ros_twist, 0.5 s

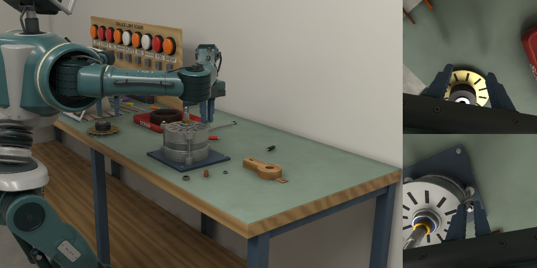R 500 -199 968, 0 0 -100, 99 -12 0, 13. L 380 271 904, 1 0 -100, 71 -71 1, 56. Base. Camera -467 -1500 1412, 56 77 -29, 81 -59 0

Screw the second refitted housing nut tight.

right_twist: {linear: {x: 0.001, y: 0.000, z: 0.000}, angular: {x: 0.00, y: 0.00, z: 0.20}}
right_gripper: {position: 0.028}
left_twist: {linear: {x: 0.000, y: 0.000, z: 0.000}, angular: {x: 0.00, y: 0.00, z: 0.00}}
left_gripper: {position: 0.056}
cmd_vel: {linear: {x: 0.000, y: 0.000}, angular: {z: 0.000}}
